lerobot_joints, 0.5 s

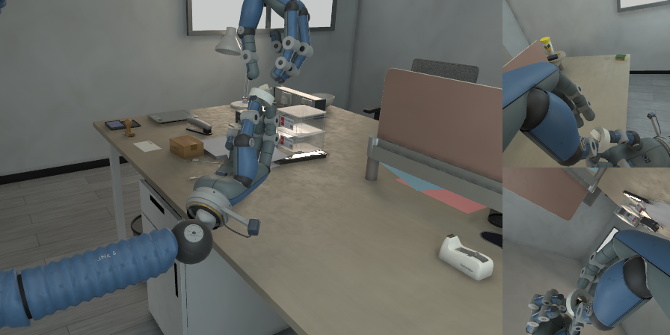R joints 53 -15 136 46 154 43 -117, 775 351 385, 7 41 91, 18 89 -41, 29, tips 27 47 198, 42 102 200, 11 102 199, -18 64 106. L joints 142 -5 -42 72 -109 72 124, 784 377 470, -4 -31 -95, -97 24 -3, 34, tips 26 -45 198, 42 -105 199, 11 -105 199, -19 -65 107. Torso joints 179. Camera 968 -557 625, -21 91 -37, 97 23 2
{"right_j1.pos": 53.3, "right_j2.pos": -15.0, "right_j3.pos": 136.4, "right_j4.pos": 46.3, "right_j5.pos": 153.9, "right_j6.pos": 42.8, "right_j7.pos": -116.6, "right_grip.pos": 19, "right_thumb_x.pos": 26.6, "right_thumb_y.pos": 47.3, "right_thumb_z.pos": 198.5, "right_index_x.pos": 42.3, "right_index_y.pos": 102.2, "right_index_z.pos": 199.8, "right_middle_x.pos": 10.6, "right_middle_y.pos": 102.0, "right_middle_z.pos": 199.1, "right_ring_x.pos": -18.4, "right_ring_y.pos": 64.4, "right_ring_z.pos": 106.4, "left_j1.pos": 141.9, "left_j2.pos": -4.5, "left_j3.pos": -41.9, "left_j4.pos": 71.6, "left_j5.pos": -109.3, "left_j6.pos": 72.3, "left_j7.pos": 123.7, "left_grip.pos": 22, "left_thumb_x.pos": 25.9, "left_thumb_y.pos": -44.7, "left_thumb_z.pos": 197.7, "left_index_x.pos": 41.7, "left_index_y.pos": -105.0, "left_index_z.pos": 199.3, "left_middle_x.pos": 10.8, "left_middle_y.pos": -104.7, "left_middle_z.pos": 199.3, "left_ring_x.pos": -18.5, "left_ring_y.pos": -64.6, "left_ring_z.pos": 106.8, "t1.pos": 179.3}

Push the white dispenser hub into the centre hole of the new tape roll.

{"right_j1.pos": 53.4, "right_j2.pos": -15.1, "right_j3.pos": 136.5, "right_j4.pos": 46.2, "right_j5.pos": 153.9, "right_j6.pos": 43.0, "right_j7.pos": -116.8, "right_grip.pos": 9, "right_thumb_x.pos": 27.6, "right_thumb_y.pos": 52.3, "right_thumb_z.pos": 196.5, "right_index_x.pos": 41.7, "right_index_y.pos": 98.5, "right_index_z.pos": 198.9, "right_middle_x.pos": 11.1, "right_middle_y.pos": 101.7, "right_middle_z.pos": 199.6, "right_ring_x.pos": -18.3, "right_ring_y.pos": 64.4, "right_ring_z.pos": 106.5, "left_j1.pos": 132.9, "left_j2.pos": 5.6, "left_j3.pos": -38.6, "left_j4.pos": 52.4, "left_j5.pos": -111.8, "left_j6.pos": 87.0, "left_j7.pos": 129.1, "left_grip.pos": 35, "left_thumb_x.pos": 26.1, "left_thumb_y.pos": -34.0, "left_thumb_z.pos": 197.7, "left_index_x.pos": 41.7, "left_index_y.pos": -116.0, "left_index_z.pos": 199.3, "left_middle_x.pos": 10.8, "left_middle_y.pos": -115.8, "left_middle_z.pos": 199.3, "left_ring_x.pos": -18.5, "left_ring_y.pos": -64.6, "left_ring_z.pos": 107.1, "t1.pos": 179.3}
